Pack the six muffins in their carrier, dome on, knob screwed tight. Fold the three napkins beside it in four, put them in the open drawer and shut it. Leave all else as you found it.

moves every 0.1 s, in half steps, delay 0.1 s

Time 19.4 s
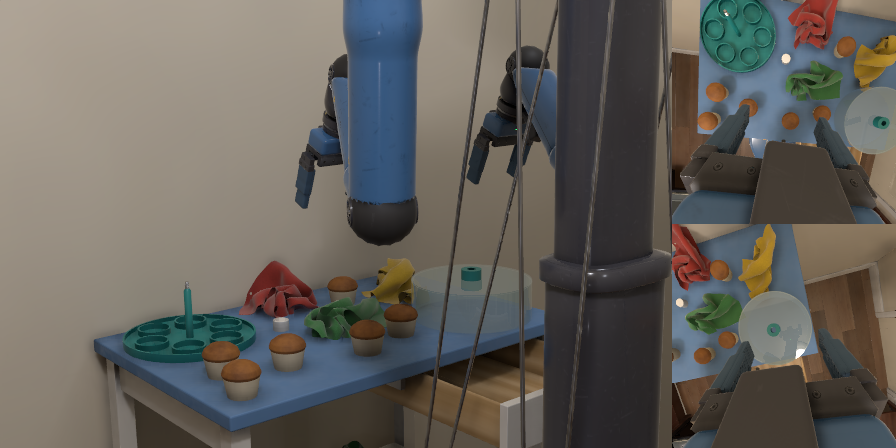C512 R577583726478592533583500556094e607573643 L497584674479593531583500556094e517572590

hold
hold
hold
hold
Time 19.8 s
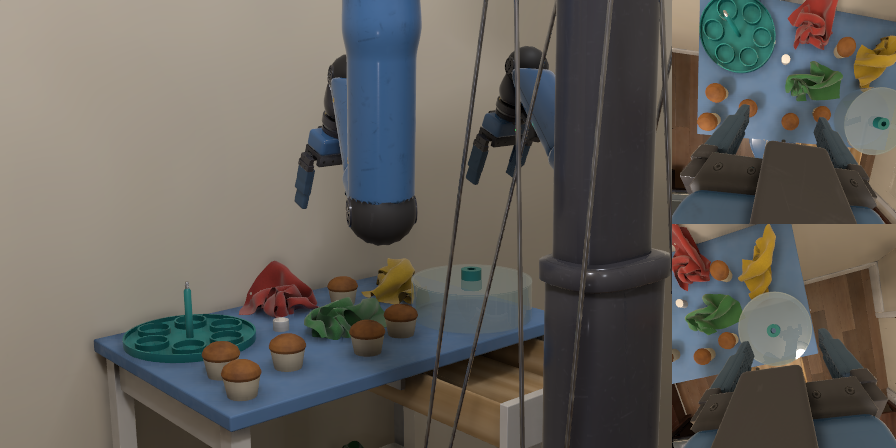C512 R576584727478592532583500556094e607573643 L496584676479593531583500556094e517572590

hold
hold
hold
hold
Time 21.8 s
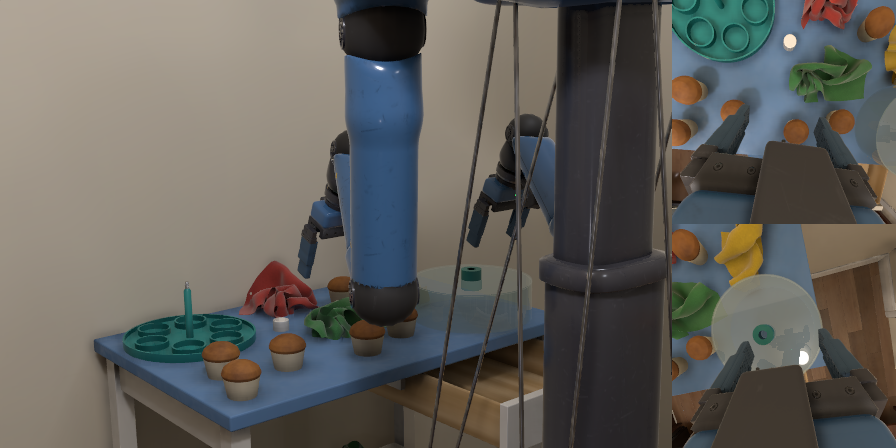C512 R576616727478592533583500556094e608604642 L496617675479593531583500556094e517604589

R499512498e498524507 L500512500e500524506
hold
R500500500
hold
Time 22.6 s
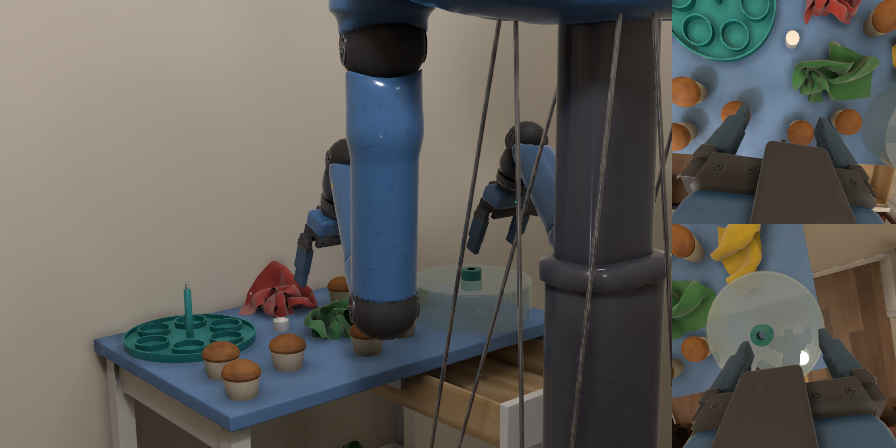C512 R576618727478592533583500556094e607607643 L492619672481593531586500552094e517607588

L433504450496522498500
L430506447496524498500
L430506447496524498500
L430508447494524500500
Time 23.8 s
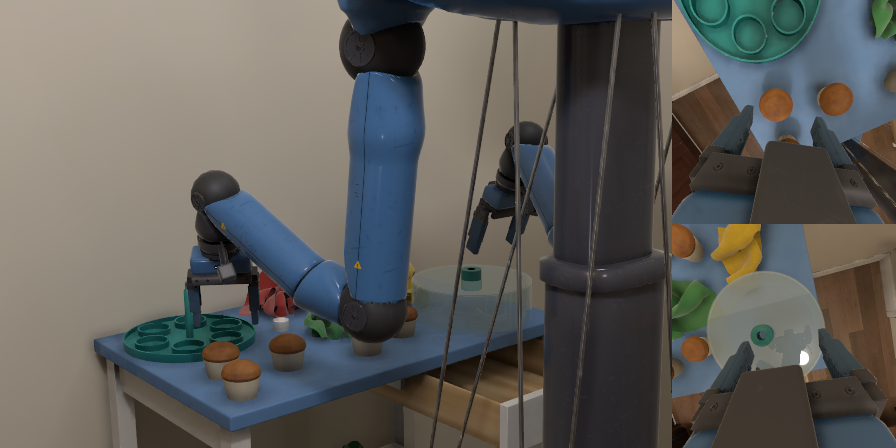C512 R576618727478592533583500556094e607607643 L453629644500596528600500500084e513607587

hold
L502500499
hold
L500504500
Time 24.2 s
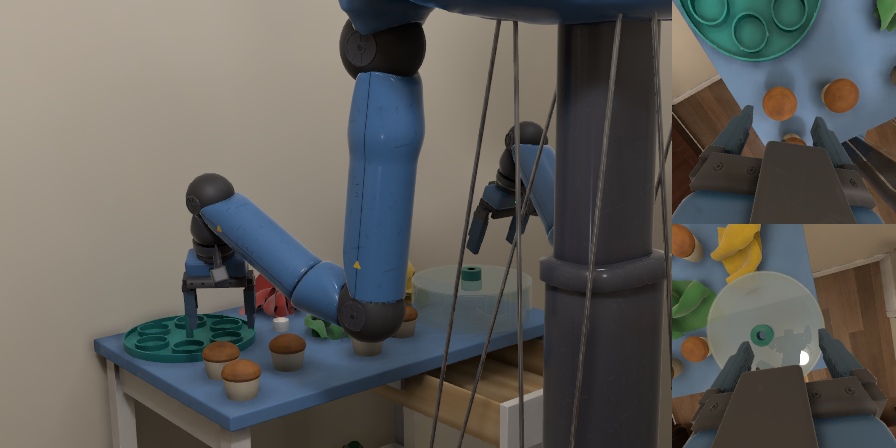C512 R576618727478592533583500556094e607607643 L453629644500596528600500499084e513607587

L497524505
L496548511
L495556512
L495556512
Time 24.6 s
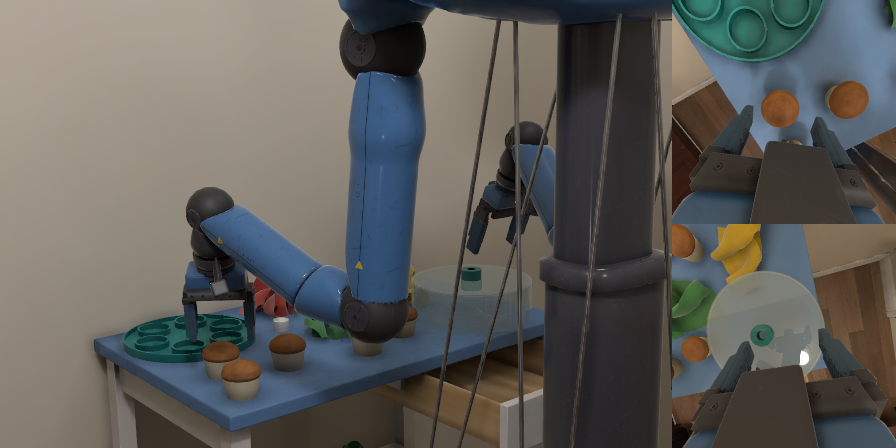C512 R576618727478592533583500556094e607607643 L452638646500596528600500499084e514607586

L496546511498498501500
L498536507
L500520503500500500500
hold
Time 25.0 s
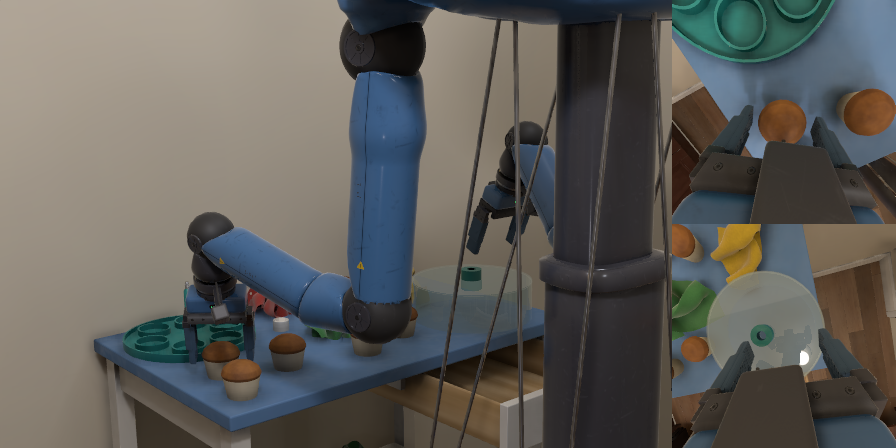C512 R576618727478592533583500556094e607607643 L451646647500596527600500500084e515607586

hold
L500498500
hold
L500498500500500500497
L500500500500500500496
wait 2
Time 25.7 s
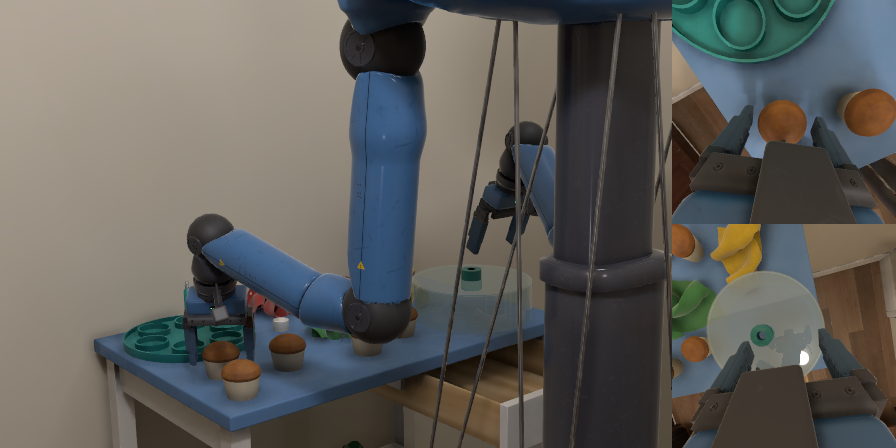C512 R576618727478592533583500556094e607607643 L451646647500596527600500500082e515607586

L500498500500500500497
hold
L500500500500500500497
hold
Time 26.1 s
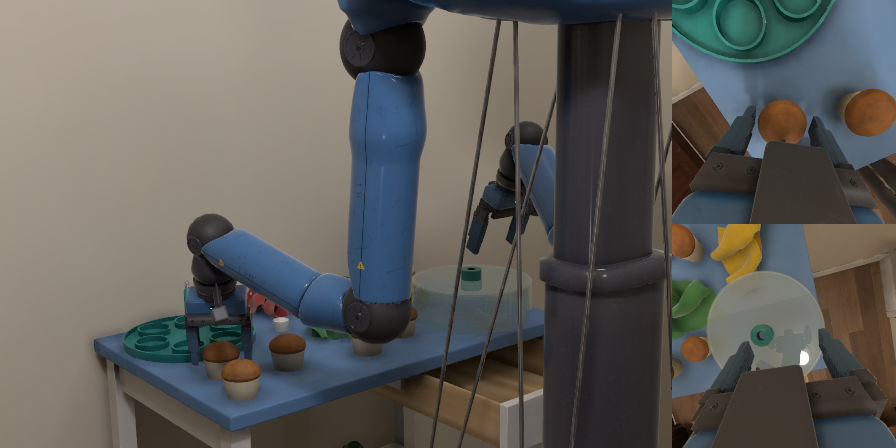C512 R576618727478592533583500556094e607607643 L451646647500596527600500500077e515607586

L500500500500500500497
hold
L500498500500500500497
hold
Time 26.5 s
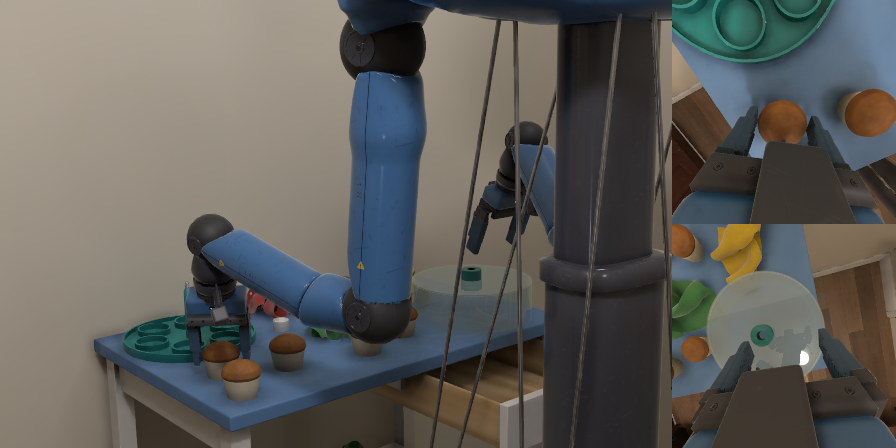C512 R576618727478592533583500556094e607607643 L451646647500596527600500500068e514607586

L500500500500500500497
hold
L500500500500500500497
hold
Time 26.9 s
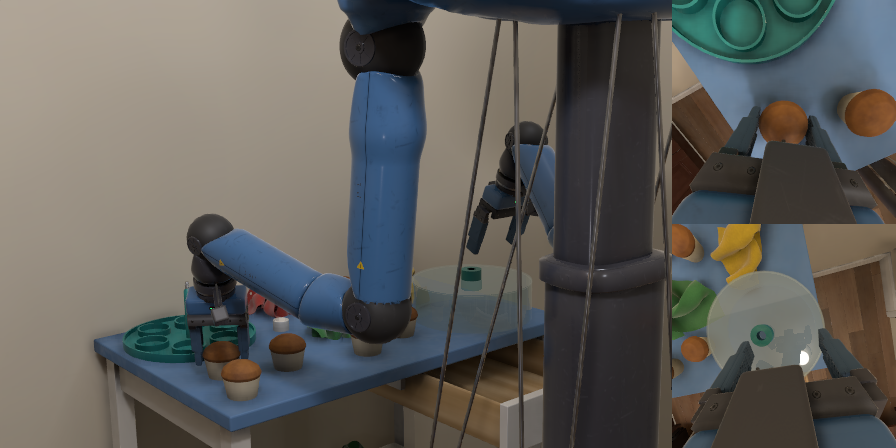C512 R576618727478592533583500556094e607607643 L451646648500596527600500500063e514607586

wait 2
L500500500500500500497
L500500500500500500496
L500500500500500500509
L500500500500500500497
L500500500500500500496
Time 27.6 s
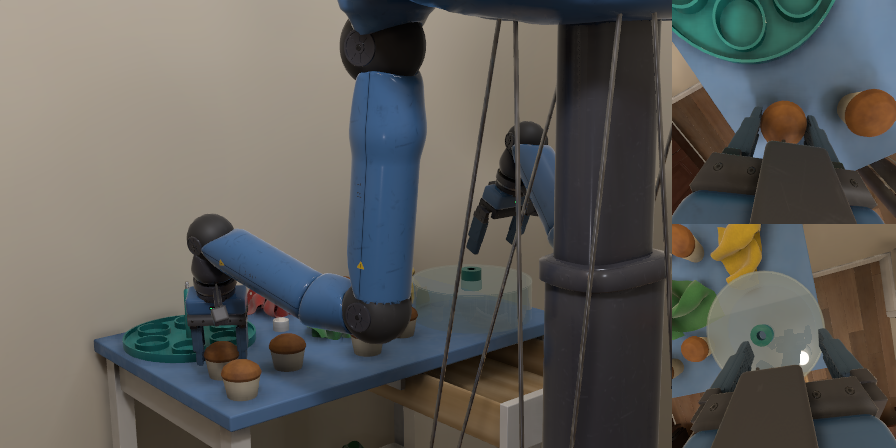C512 R576618727478592533583500556094e607607643 L451646648500596527600500500059e514607586

L500500500500500500509
hold
L500500500500500500497
L500500500500500500509
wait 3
L500498500500500500497
L500498500500500500509
hold
hold
L498474501
L495448504
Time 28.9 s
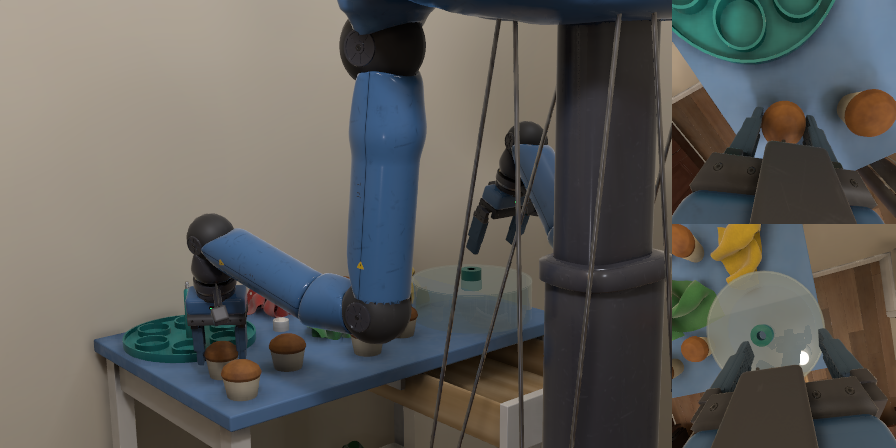C512 R576618727478592533583500556094e607607643 L451644648500596527600500500057e514607586

L485434516502504499500
L471432528502506499500
R500500500 L450452543500510500500
L435480556500514500500
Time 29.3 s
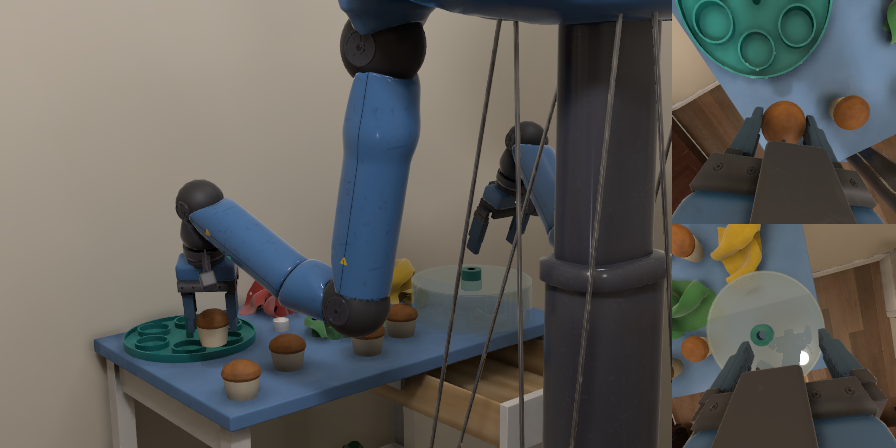C512 R576618727478592533583500556094e607607643 L445631654501596528600500495058e503605594

L428492563500514500500
L426494562501514502500
L428492560501514502500
L431492560501514502500
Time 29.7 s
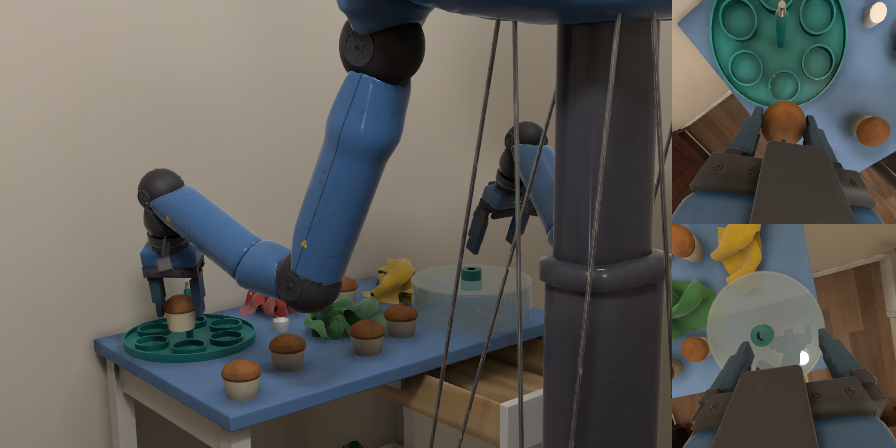C512 R576618727478592533583500556094e607607643 L428629667505596527599499484058e487598606

L432496565501516502500
L439500569501516502500
L456506578498514501500
L474514586500514503500
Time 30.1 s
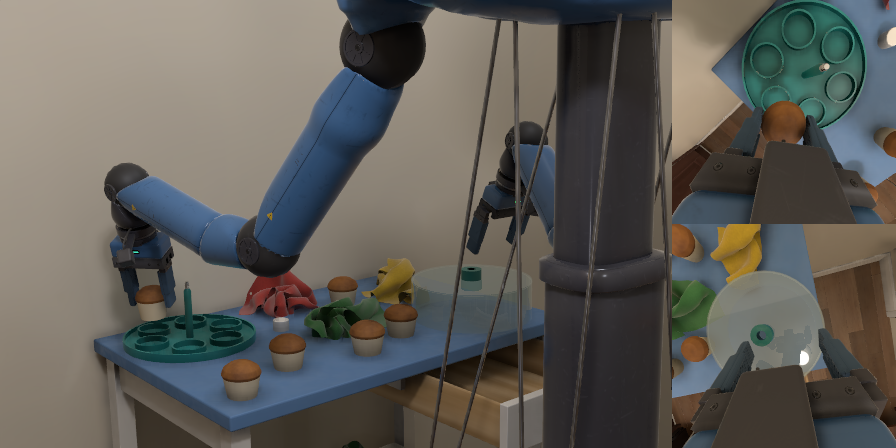C512 R576618727478592533583500556094e607607643 L415630683508596526596499472058e473586619

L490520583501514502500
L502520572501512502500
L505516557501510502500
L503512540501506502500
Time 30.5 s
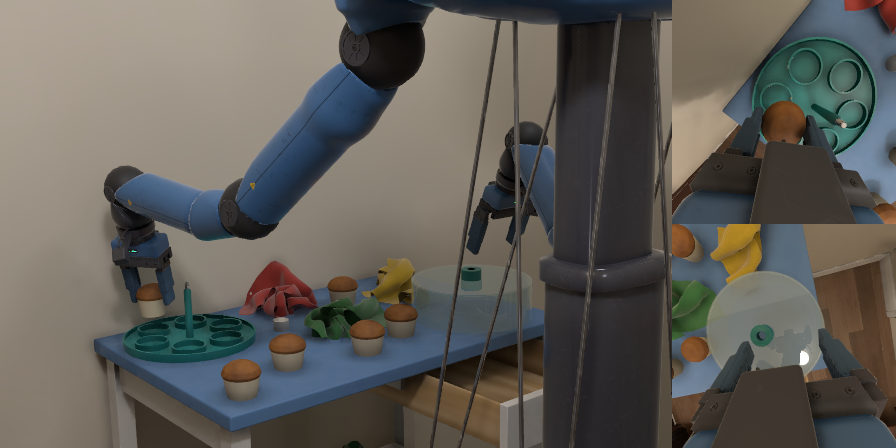C512 R576618727478592533583500556094e607607643 L414634699510596525593500463058e467575630

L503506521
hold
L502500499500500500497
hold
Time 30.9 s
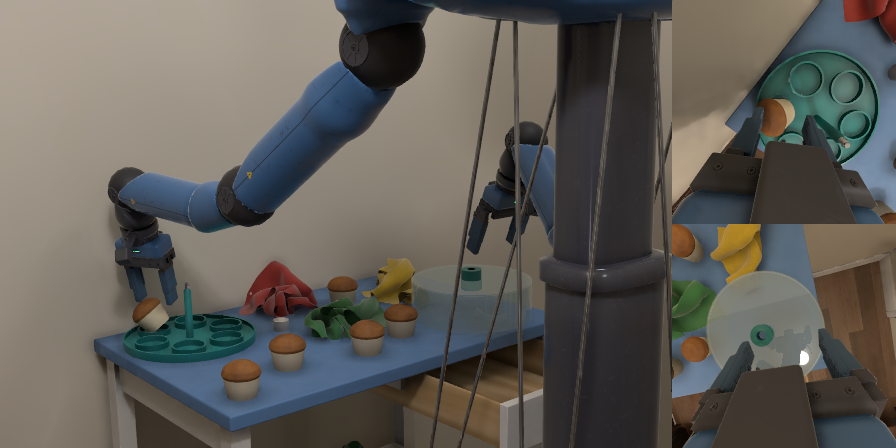C512 R576618727478592533583500556094e607607643 L415634702510596526593500462057e467573632

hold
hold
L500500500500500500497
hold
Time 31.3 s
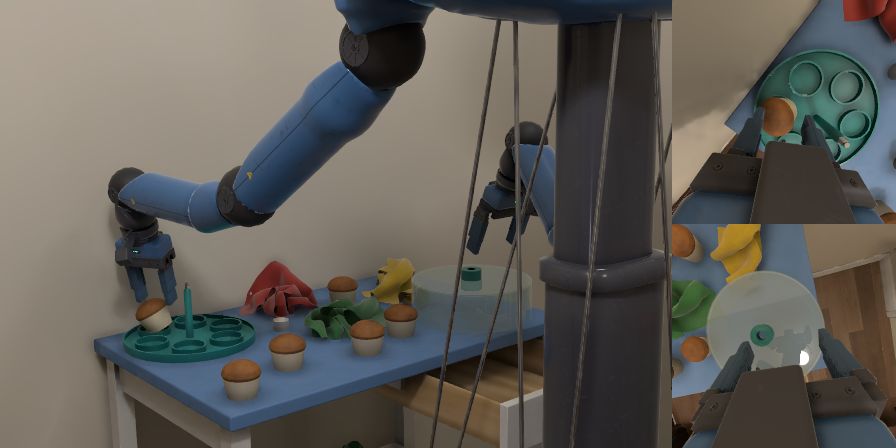C512 R576618727478592533583500556094e607607643 L415635702510596526593500462051e467573632

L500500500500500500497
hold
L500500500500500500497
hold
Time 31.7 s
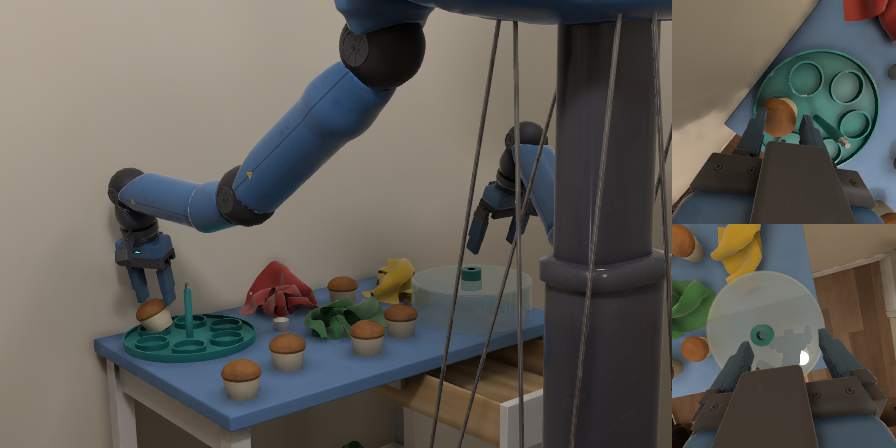C512 R576618727478592533583500556094e607607643 L415635702510596526593500462045e467573632

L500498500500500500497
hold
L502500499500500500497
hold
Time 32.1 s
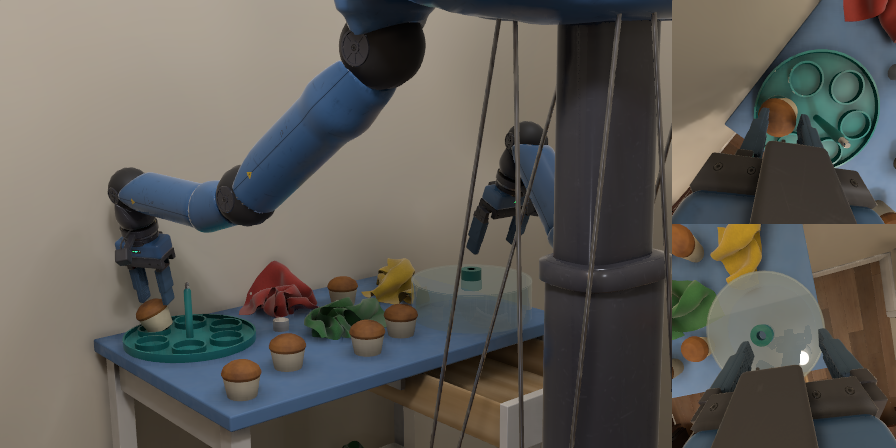C512 R576618727478592533583500556094e607607643 L415634702510596526593500462039e467573632

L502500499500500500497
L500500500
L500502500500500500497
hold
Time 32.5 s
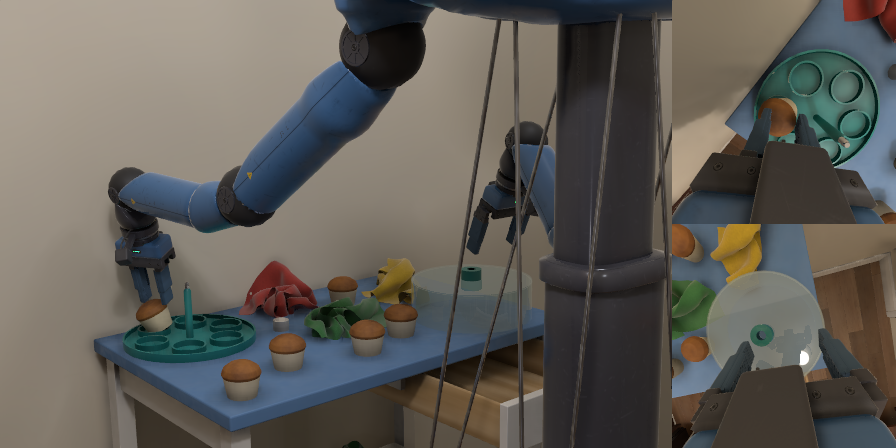C512 R576618727478592533583500556094e607607643 L415634702510596526593501462033e467573632

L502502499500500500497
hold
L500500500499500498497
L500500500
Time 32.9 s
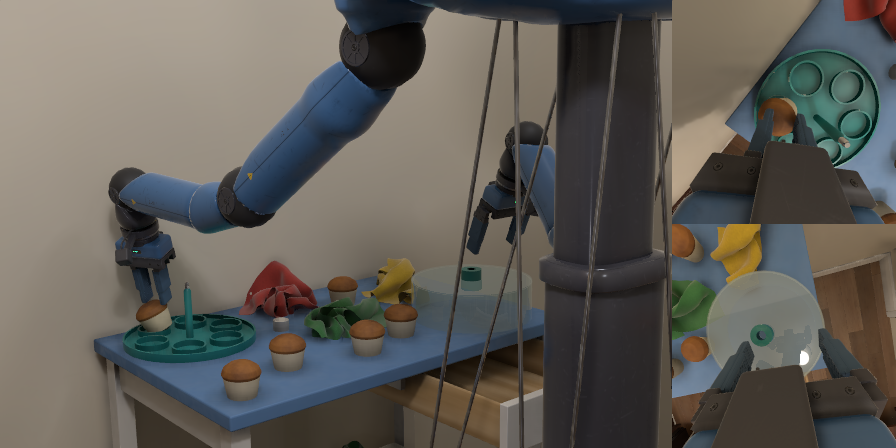C512 R576618727478592533583500556094e607607643 L415634702510596526593501462027e467573632

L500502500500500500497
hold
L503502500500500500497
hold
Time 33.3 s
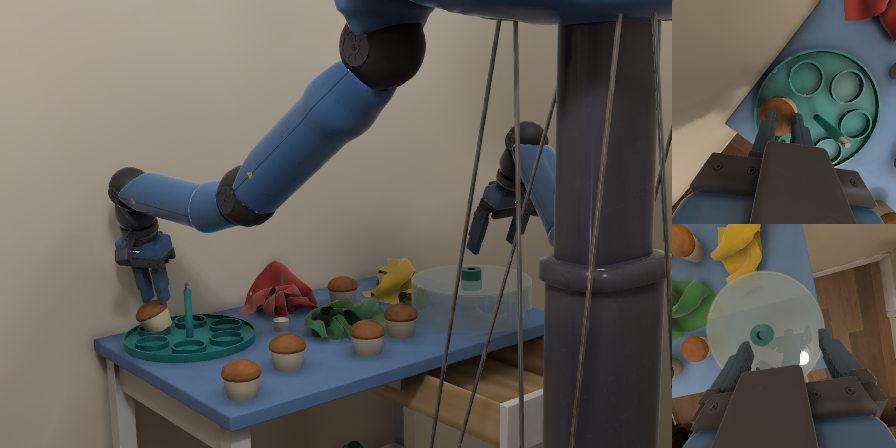C512 R576618727478592533583500556094e607607643 L415634702510596526593501462021e467573632

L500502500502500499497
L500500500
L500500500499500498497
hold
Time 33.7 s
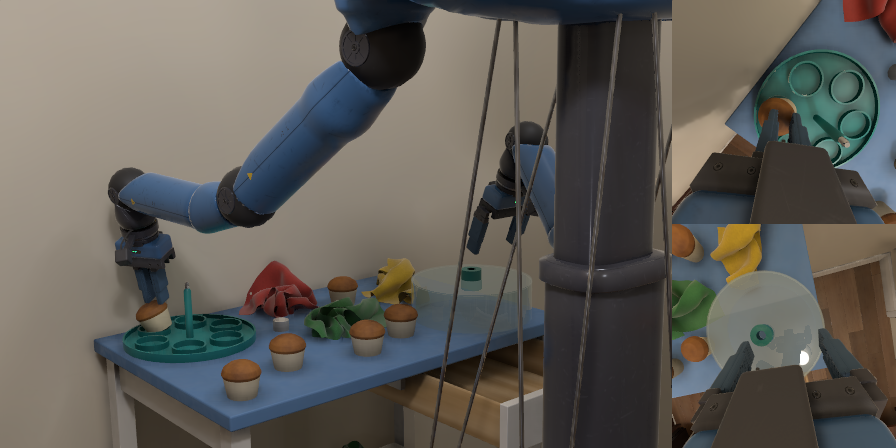C512 R576618727478592533583500556094e607607643 L415634702510596526593500462015e467573632

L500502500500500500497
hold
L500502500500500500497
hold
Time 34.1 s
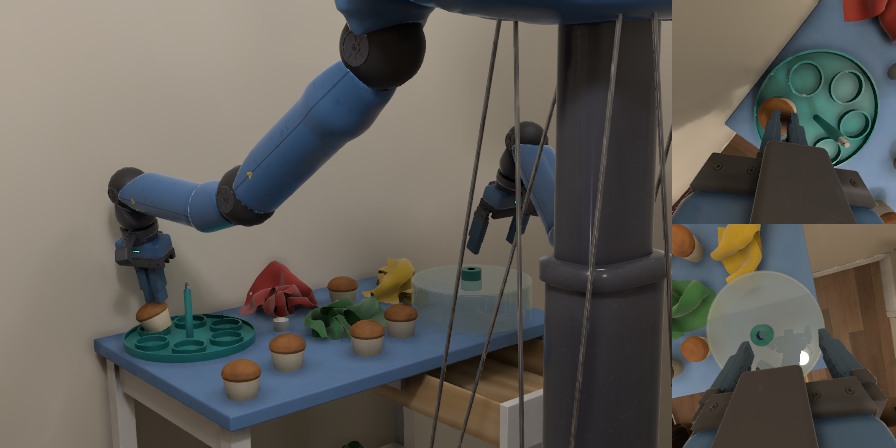C512 R576618727478592533583500556094e607607643 L415635702510596526593500462009e467573632

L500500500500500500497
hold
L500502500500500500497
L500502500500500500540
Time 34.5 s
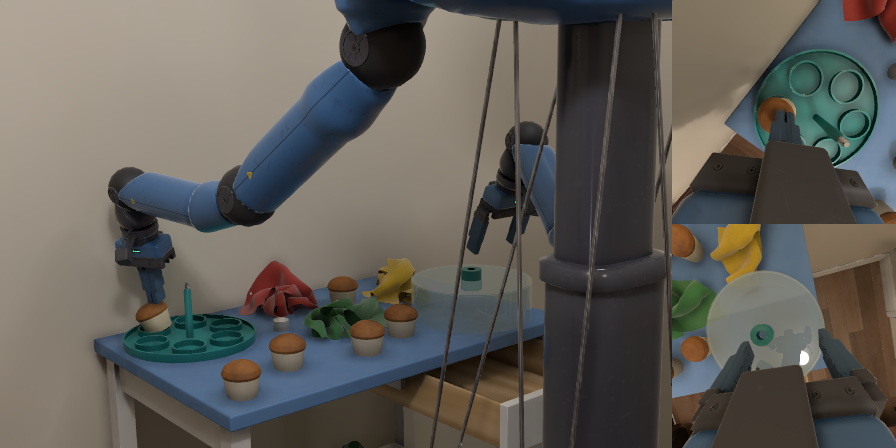C512 R576618727478592533583500556094e607607643 L415634702510596526593500462000e467573632

L500502500500500500540
L500500500500500500540
L500500500500500500540
L500500500500500500540
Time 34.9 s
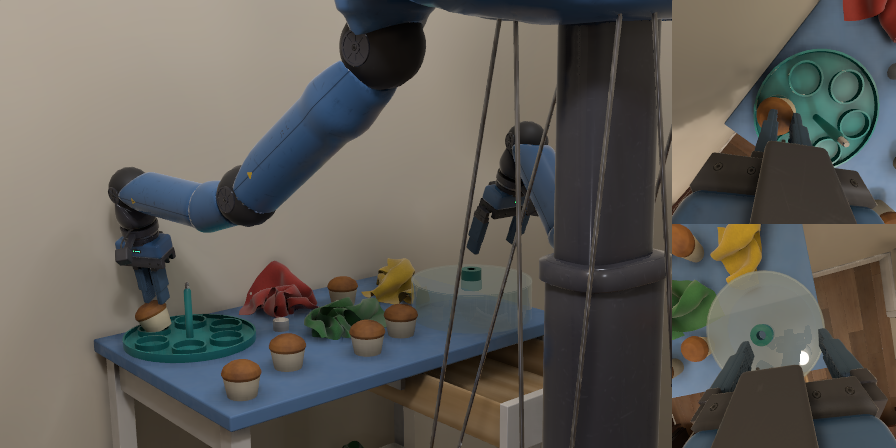C512 R576618727478592533583500556094e607607643 L415634702510596526593500462034e467573632

L500502500500500500540
L500502500500500500538
hold
hold
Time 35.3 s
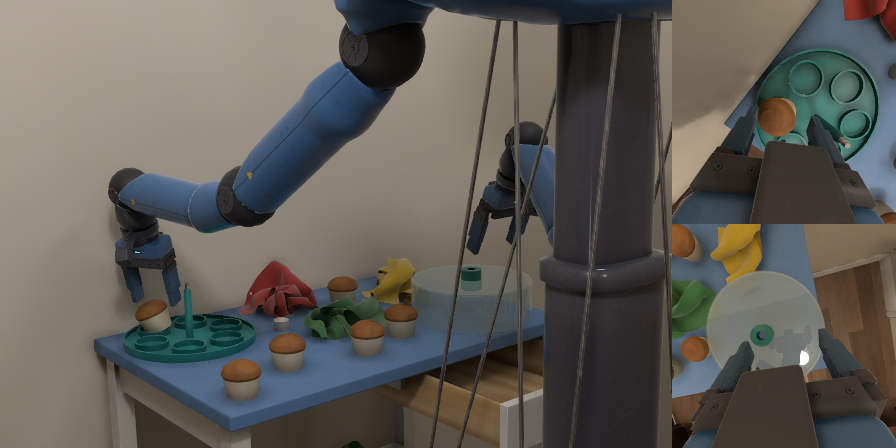C512 R576618727478592533583500556094e607607643 L415635702510596525593500462078e467573632

hold
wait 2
L494518502
L491534505
L494540502
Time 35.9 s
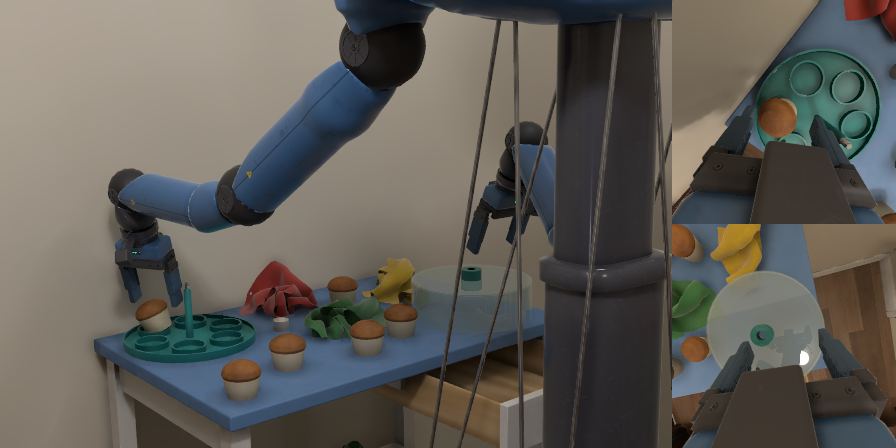C512 R576618727478592533583500556094e607607643 L414638702510596525593500462080e465571633

L497540500
L497534500502500499500
L498524501
L500514500
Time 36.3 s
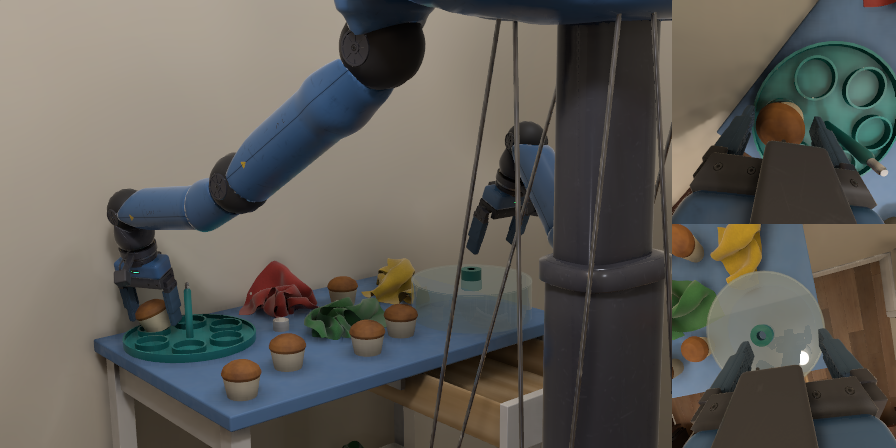C512 R576618727478592533583500556094e607607643 L413645703511596526592500462080e463567635

hold
hold
hold
L500500500498500501497
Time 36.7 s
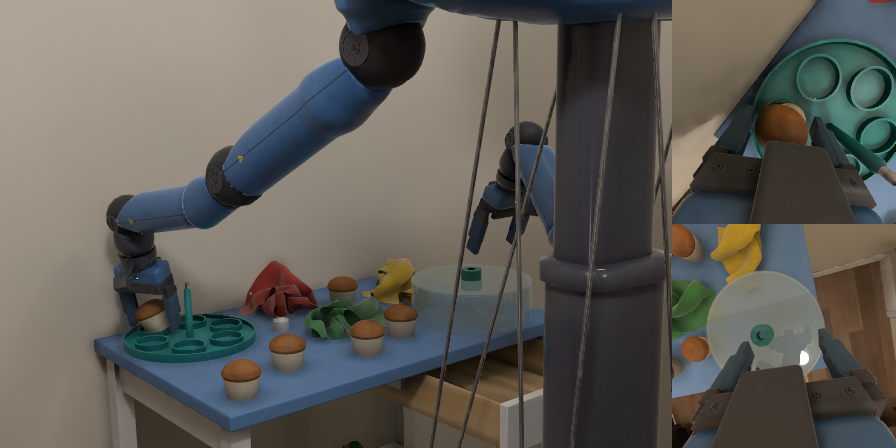C512 R576618727478592533583500556094e607607643 L413647703511596526592500462080e462566635

L499500498
L497498500
hold
L500498500500500500497
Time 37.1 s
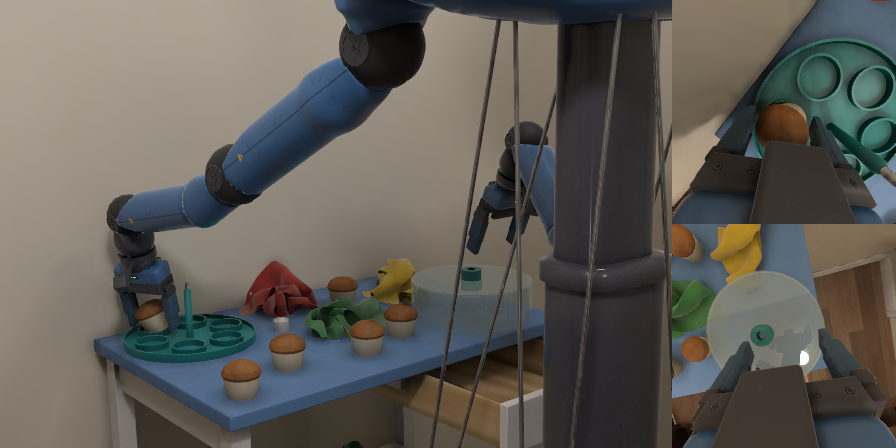C512 R576618727478592533583500556094e607607643 L413647703510596525592500462077e462565636

L500500500
L500500500500500500497
hold
L500500500500500500497
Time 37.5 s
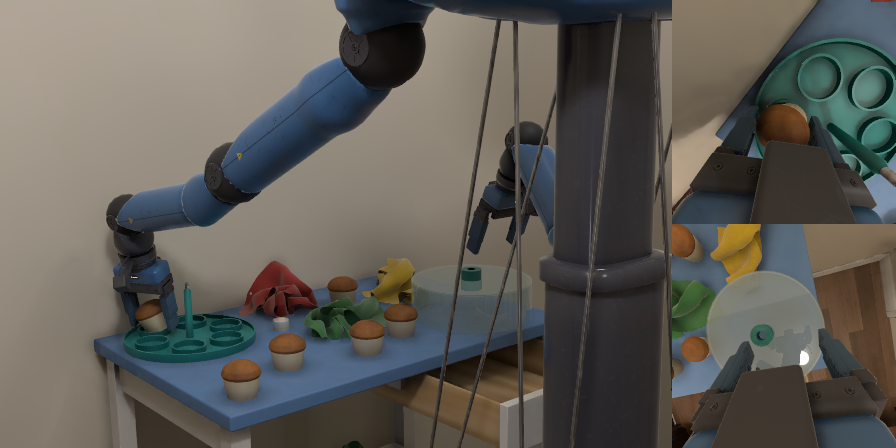C512 R576618727478592533583500556094e607607643 L413647703510596525592500462071e462565636

hold
L500498500500500500497
hold
L502500499500500500497
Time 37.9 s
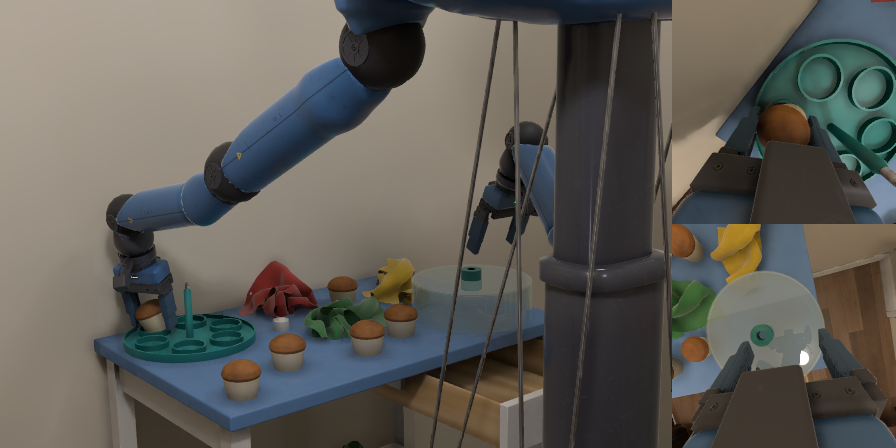C512 R576618727478592533583500556094e607607643 L413647703510596525592500462065e462564636

hold
hold
L502500499500500500497
hold
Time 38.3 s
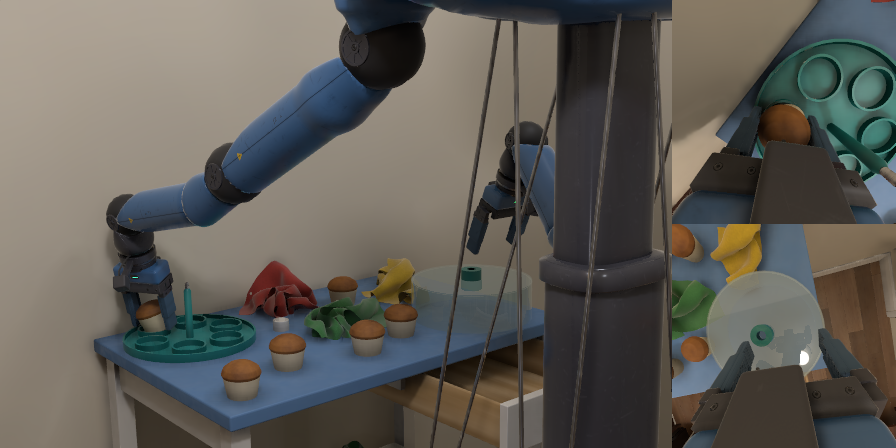C512 R576618727478592533583500556094e607607643 L413647703510596526592500462061e462565636

hold
L499498498500500500497
L497494500
L494494500
L492496499
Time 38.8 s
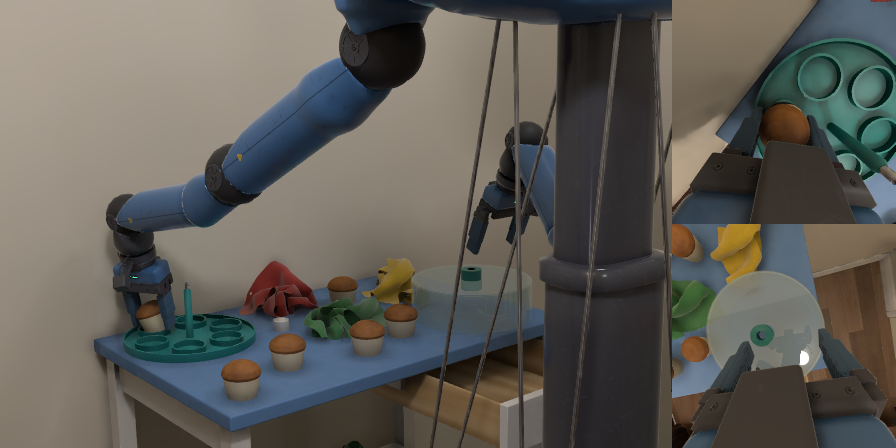C512 R576618727478592533583500556094e607607643 L412646703510596525592500462059e462564636

L493500501
L496500501500500500497
L497498500500500500496
L499498498498500501508
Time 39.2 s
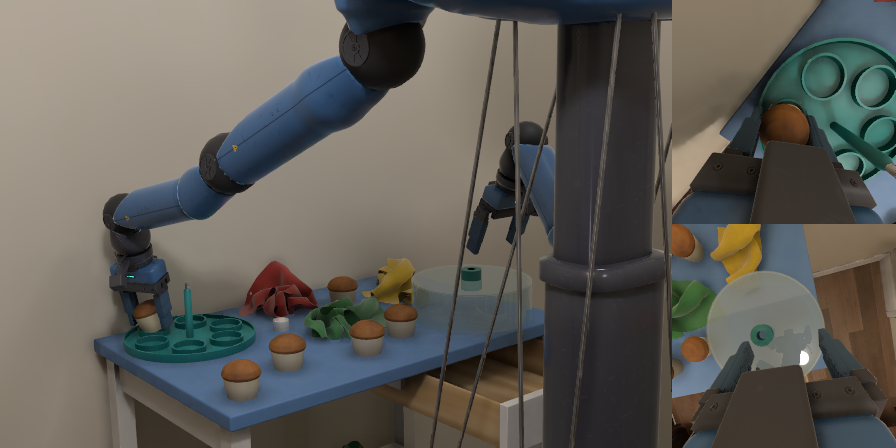C512 R576618727478592533583500556094e607607643 L411646703510596525592500462058e460560637

L500498500
L501500502500500500508
hold
L500498500
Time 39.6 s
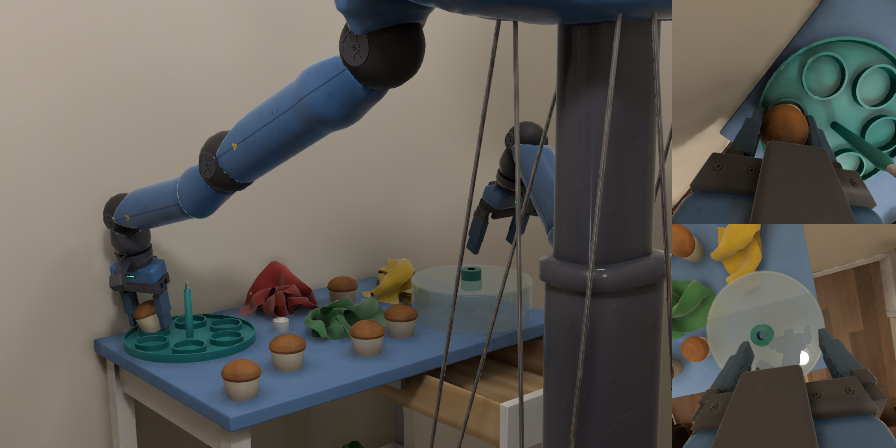C512 R576618727478592533583500556094e607607643 L411646703510596525592500462057e459559638

hold
hold
hold
L502498499500500500519
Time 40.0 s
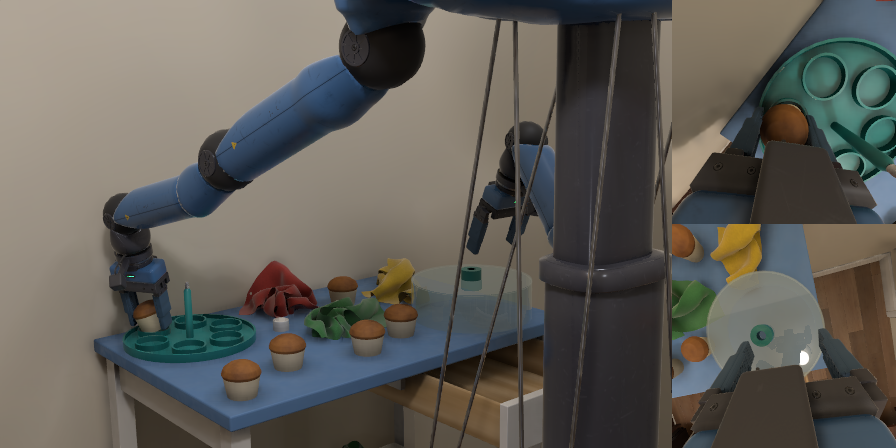C512 R576618727478592533583500556094e607607643 L411646703510596525592500462057e459560638

hold
hold
hold
hold
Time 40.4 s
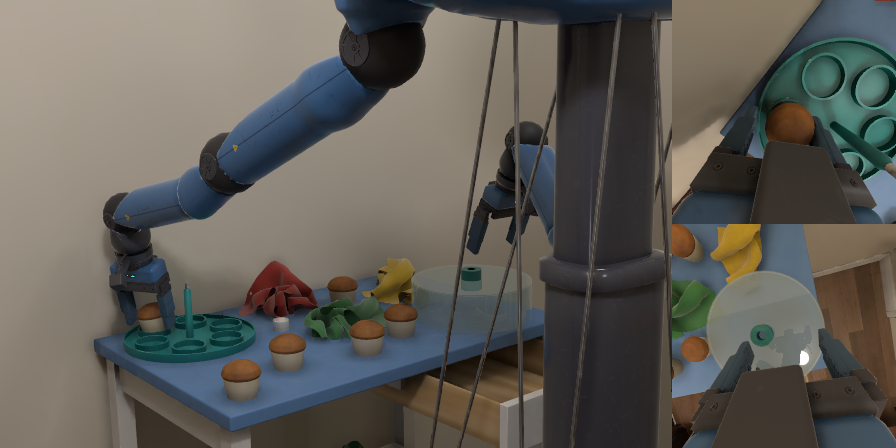C512 R576618727478592533583500556094e607607643 L411646703510596525592500462076e460561637

hold
hold
hold
L502484499
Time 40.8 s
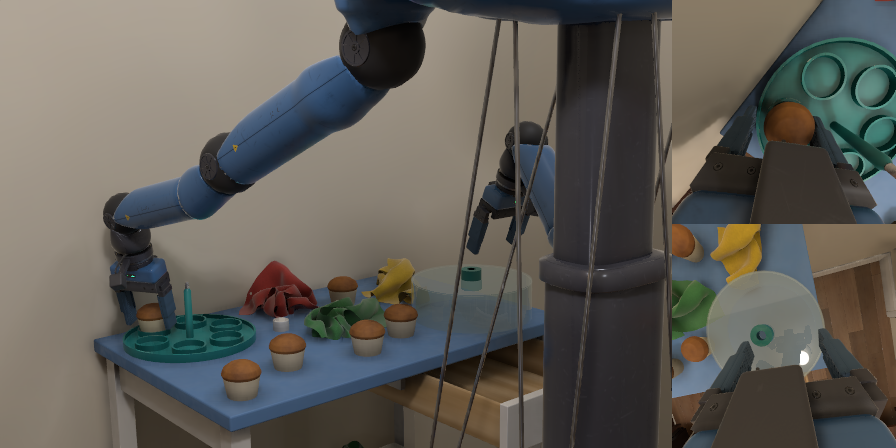C512 R576618727478592533583500556094e607607643 L411646703510596525592500462076e460561637

L505470496500498500500
L508460493
L506436495502494499500
L505414493502490499500
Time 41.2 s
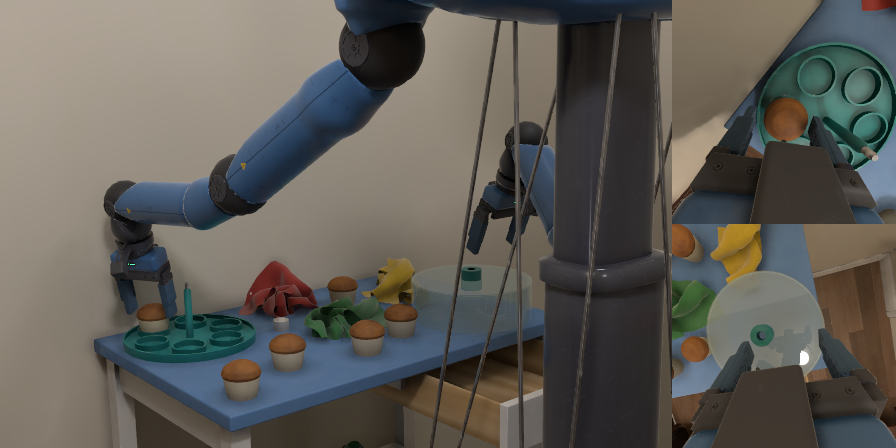C512 R576618727478592533583500556094e607607643 L412639702510596525593500463076e464569634

L509414486500488500500
L518424481500484500500
L527450479500476497500
L533476480500470497500
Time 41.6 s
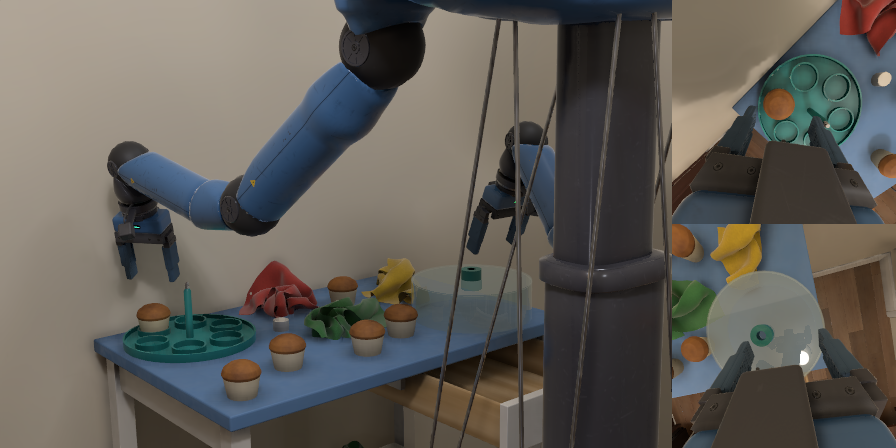C512 R576618727478592533583500556094e607607643 L416620698506596527597500477076e470578628

L538494477500466500500
L543502473500466500500
L546504471499466498500
L547502469499466498500
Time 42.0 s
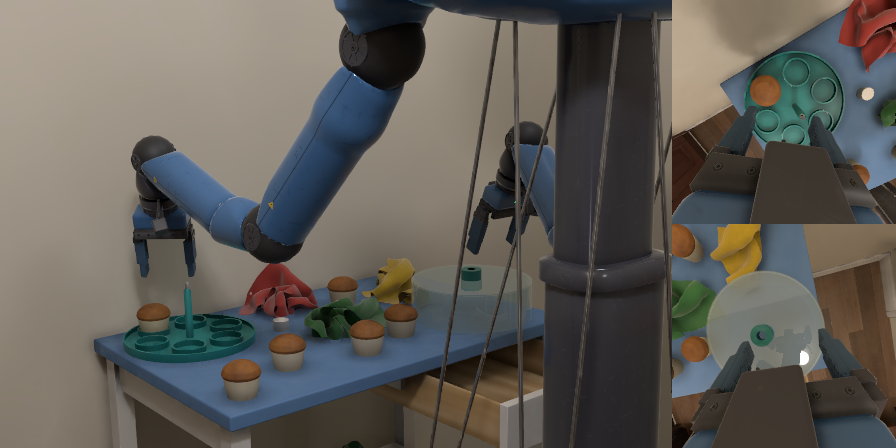C512 R576618727478592533583500556094e607607643 L425620692499596528600500504076e479588622

L547502469500466500500
L545504469500466500500
L546504471500466500500
L546504471500466500500
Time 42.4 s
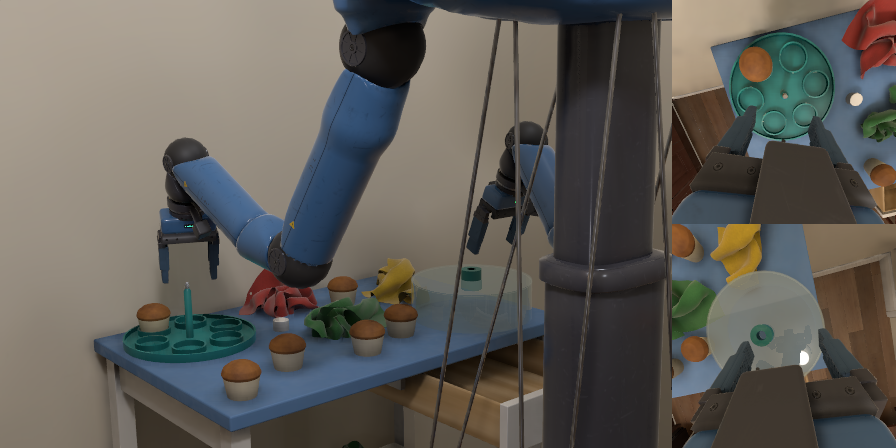C512 R576618727478592533583500556094e607607643 L435620685491596527595500530076e489596615

L547504469499466498500
L547504469499466498500
L546504471500466500500
L545504469500466500500
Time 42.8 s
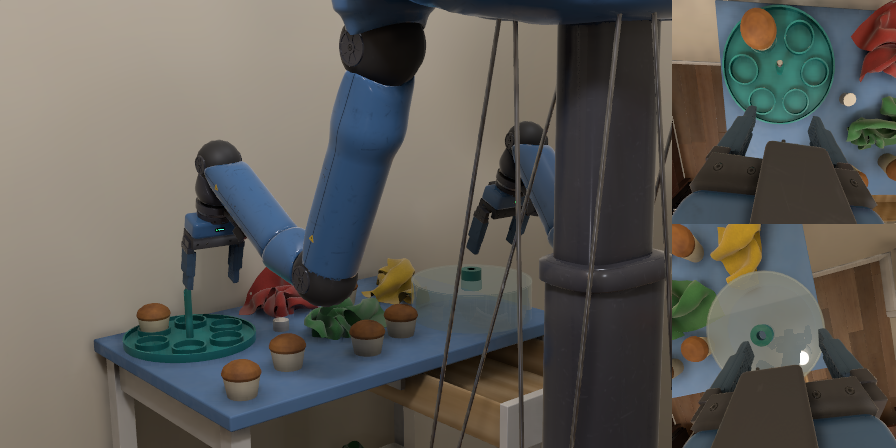C512 R576618727478592533583500556094e607607643 L446621679485596523584500554076e498601609

L546504468500466500500
L547504469502466499500
L547502469502464499500
L546502468499464498500
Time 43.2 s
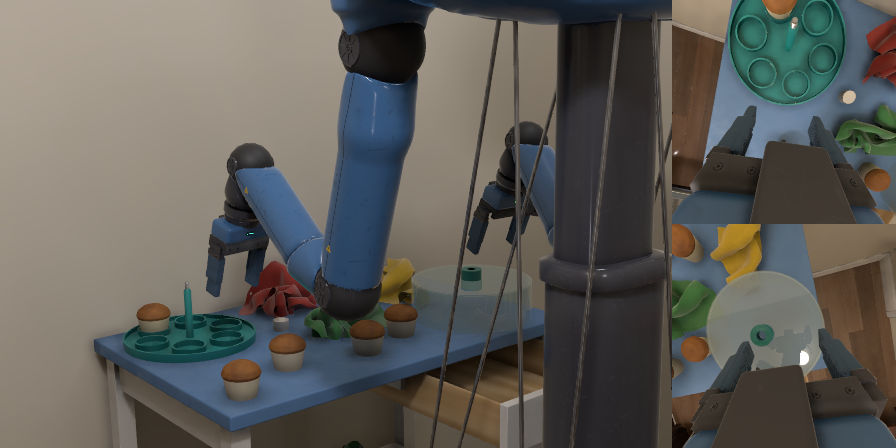C512 R576618727478592533583500556094e607607643 L456622672479596519566500575076e506604602

L546504468499466498500
L547504469500466500500
L547504469500466500500
L546506468499466498500
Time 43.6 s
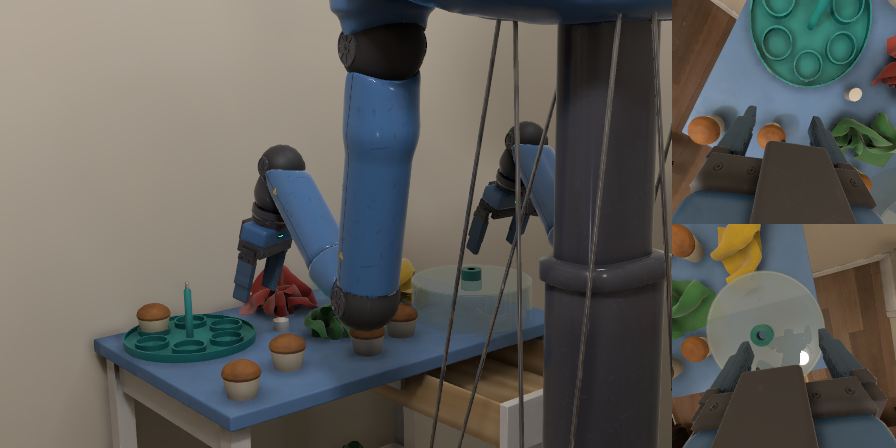C512 R576618727478592533583500556094e607607643 L467623665475596513544500590076e512606595

L546516468499470498500
L545528469500476500500
L542552469500486500500
L535572470
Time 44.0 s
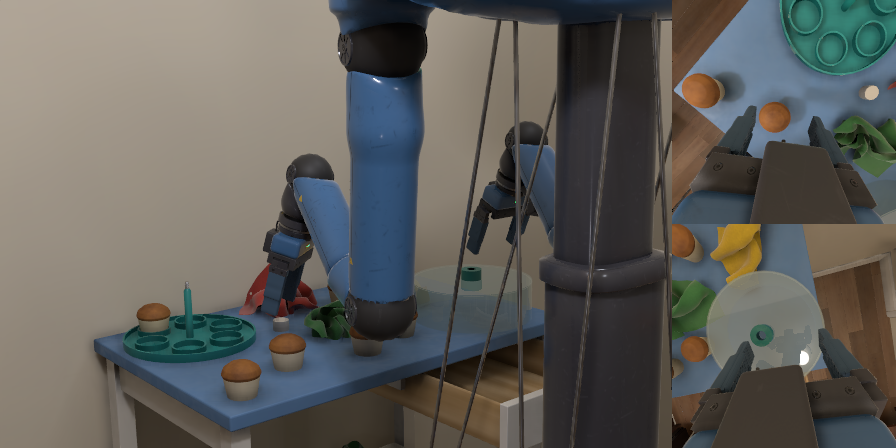C512 R576618727478592533583500556094e607607643 L477630658473596507527500596076e517607585

L517580480
L498574494
L490558501
L490542504
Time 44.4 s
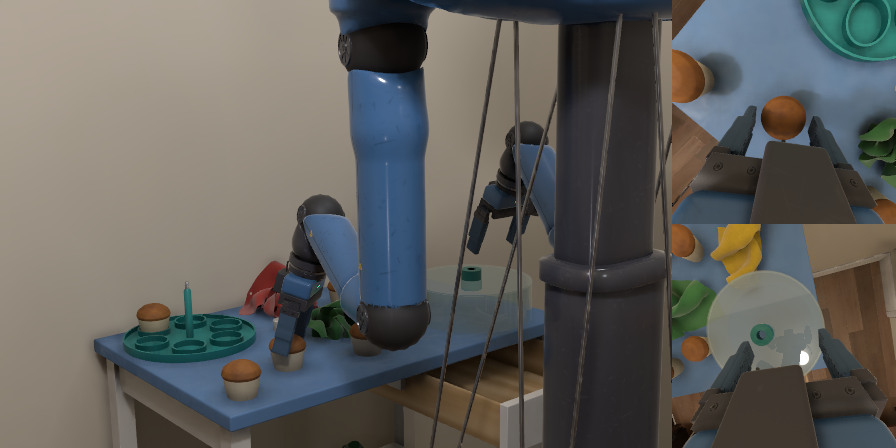C512 R576618727478592533583500556094e607607643 L478645655473596507527500596076e520607578

L494520502
L498504501
hold
hold
